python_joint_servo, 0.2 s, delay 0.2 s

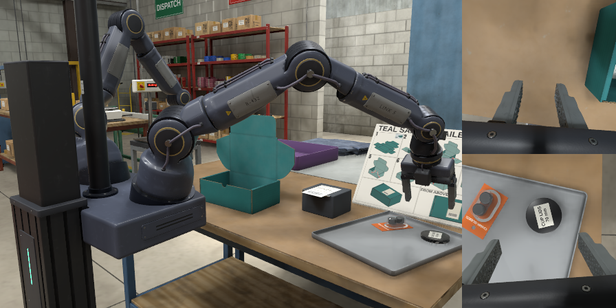R joints 51 47 7 54 0 48 -53, 521 -648 125, 40 0 -92, 1 -100 0, 92. L joints -29 34 -33 111 -4 34 3, 450 202 147, 10 0 -99, 1 -100 0, 38. Torso joints 564. Base. Camera -543 -927 443, 73 66 -19, 67 -74 -2
right.servo_j([0.894, 0.828, 0.114, 0.943, 0.009, 0.846, -0.926])
right.gripper.move(0.092)
left.servo_j([-0.500, 0.591, -0.582, 1.938, -0.063, 0.586, 0.055])
left.gripper.move(0.038)
torso.move(0.564)
base.move(0.000, 0.000, 0.000)

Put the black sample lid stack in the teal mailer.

right.servo_j([0.906, 0.856, 0.119, 0.884, 0.013, 0.871, -0.941])
base.move(0.000, 0.000, 0.001)
